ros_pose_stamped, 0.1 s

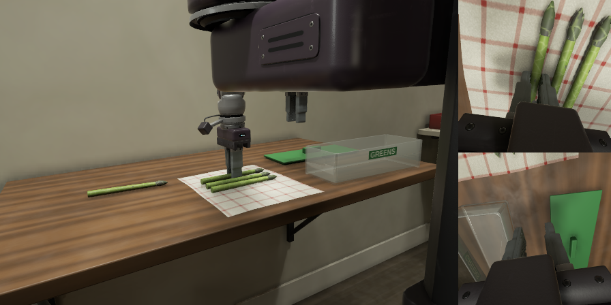R 432 -196 149, 1 0 -100, 100 0 1, 30. L 443 6 18, 0 0 -100, -100 -1 0, 14. Base. Camera -251 383 250, 86 -45 -22, -47 -88 -4
right_pose: {position: {x: 0.4322, y: -0.1958, z: 0.1494}, orientation: {x: 0.705, y: 0.709, z: 0.005, w: 0.003}}
right_gripper: {position: 0.0298}
left_pose: {position: {x: 0.4435, y: 0.0062, z: 0.0181}, orientation: {x: 0.710, y: -0.705, z: 0.001, w: 0.001}}
left_gripper: {position: 0.0144}
base: {forward: 0.0000, left: 0.0000, turn_left: 0.000}

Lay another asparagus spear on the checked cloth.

right_pose: {position: {x: 0.4323, y: -0.1959, z: 0.1493}, orientation: {x: 0.705, y: 0.709, z: 0.004, w: 0.004}}
left_pose: {position: {x: 0.4435, y: 0.0057, z: 0.0182}, orientation: {x: 0.709, y: -0.705, z: 0.001, w: 0.001}}
left_gripper: {position: 0.0264}
base: {forward: -0.0001, left: 0.0001, turn_left: 0.000}
